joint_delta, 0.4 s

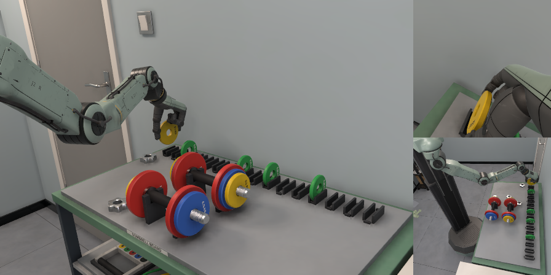R joints -61 43 60 -7 -64 31, 450 694 106, -12 17 -98, 81 58 0, 54, tips 19 7 149, 21 106 150, 8 54 76, -13 52 68. Torso joints 668. Base. Camera 387 -696 554, 13 93 -33, 98 -17 -8

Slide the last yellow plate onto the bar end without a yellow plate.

R526429727521392458485t503543493i504456492m500499500r500500500 B500500500
